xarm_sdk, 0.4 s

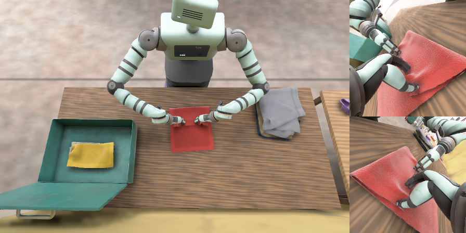R 461 -77 22, 0 0 -100, -6 100 0, 44, tips 13 11 105, 18 68 106, 4 68 105. L 450 78 21, 0 0 -100, -6 100 0, 44, tips 13 -11 105, 18 -68 105, 4 -68 105. Base. Camera 808 -77 1135, -33 -1 -94, -1 100 -1
right.set_servo_cartesian([461.3, -76.9, 21.7, 179.9, 0.1, -176.7])
right.set_gripper_position(462)
right.move_thumb(12.8, 11.3, 104.9)
right.move_index(17.6, 67.6, 105.5)
right.move_middle(3.6, 67.6, 105.4)
left.set_servo_cartesian([449.8, 78.4, 21.3, 179.9, 0.0, -176.4])
left.set_gripper_position(460)
left.move_thumb(12.8, -11.4, 104.7)
left.move_index(17.7, -67.6, 105.1)
left.move_middle(3.7, -67.6, 105.2)
base.move(0.0, 0.0, 0.0)

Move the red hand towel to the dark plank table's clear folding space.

right.set_servo_cartesian([463.5, -90.9, 20.7, 179.9, 0.1, -176.7])
right.set_gripper_position(463)
right.move_thumb(12.8, 10.9, 104.9)
right.move_index(17.6, 67.2, 106.0)
left.set_servo_cartesian([449.6, 91.8, 21.3, 179.9, 0.0, -176.4])
left.set_gripper_position(461)
left.move_thumb(12.8, -11.0, 104.7)
left.move_index(17.7, -67.7, 105.0)
left.move_middle(3.7, -67.4, 105.2)
base.move(0.0, -0.1, 0.0)
